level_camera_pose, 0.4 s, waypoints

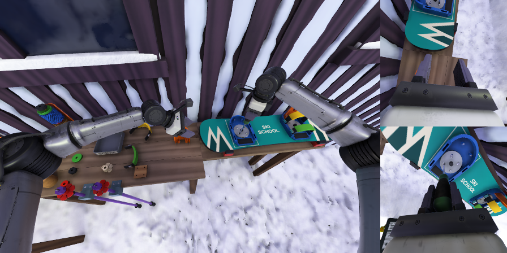R 273 440 376, 0 100 0, 48 0 87, 29. L -5 453 306, 70 71 8, 11 0 -99, 50. Base. Head -6 55. Camera 661, 0 82 57, 100 0 0
R568610344500600500548500587029 L499613326570571508511500401050 B500500500 E500500

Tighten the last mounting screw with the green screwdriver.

R568608344500600500488500599000 L499613327 B500499500
